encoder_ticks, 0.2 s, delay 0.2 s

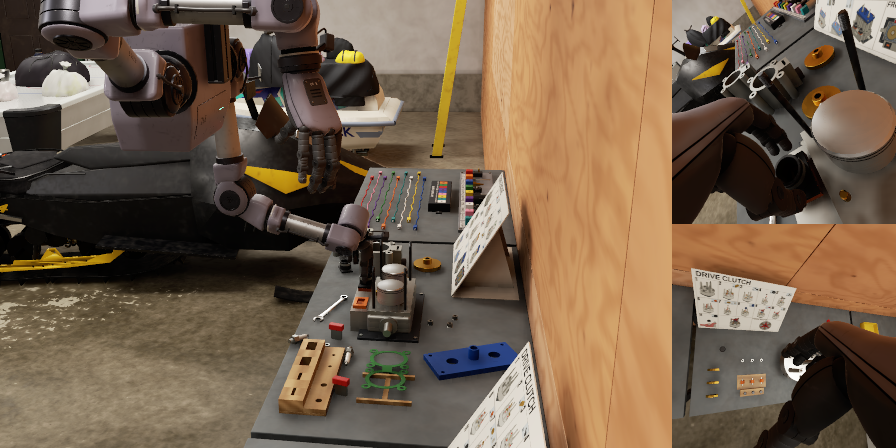R joints 1 118 97 -71 82 -137, 377 -456 1452, -40 23 -89, 71 -54 -46, 96, tips 15 -12 123, 26 105 124, 5 106 125, -16 106 122, -40 102 103. L joints -3 0 77 -38 -77 102, 366 380 902, 3 0 -100, 3 -100 0, 48, tips 15 -17 125, 23 -77 126, 5 -82 125, -11 -40 64, -27 -37 59. Torso joints 698. Base. Camera 614 -1584 1753, -16 93 -33, 99 16 -2
2056,3394,3154,1246,2981,485,96,15,-12,123,26,105,124,5,106,125,-16,106,122,-40,102,103,2010,2052,2925,1616,1174,3214,48,15,-17,125,23,-77,126,5,-82,125,-11,-40,64,-27,-37,59,698,0,0,2048

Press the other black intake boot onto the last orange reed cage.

2056,3393,3155,1245,2981,486,96,15,-12,123,26,105,124,5,106,125,-16,106,122,-40,102,103,1984,2091,3004,1662,1133,3177,50,15,-14,124,23,-79,125,5,-79,126,-12,-40,66,-27,-37,59,698,0,0,2048
